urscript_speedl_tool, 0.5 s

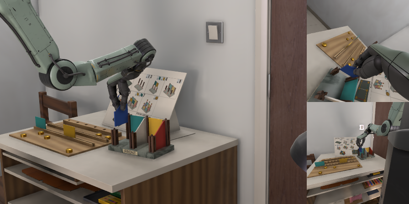R -142 416 1876, 3 99 15, -77 -7 64, 0, tips 19 47 149, 31 64 151, 8 66 149, -13 52 67. Base. Camera 581, -1 21 98, 100 4 0

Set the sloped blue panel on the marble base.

speedl(in_tool([0.003, -0.002, 0.031, 0.00, 0.00, 0.00]), a=5)
rq_move(255)
set_thumb([0.000, 0.000, 0.000])
set_index([0.000, 0.000, 0.000])
set_middle([0.000, 0.000, 0.000])
set_ring([0.000, 0.000, 0.000])
set_base([0.000, 0.000, 0.000])
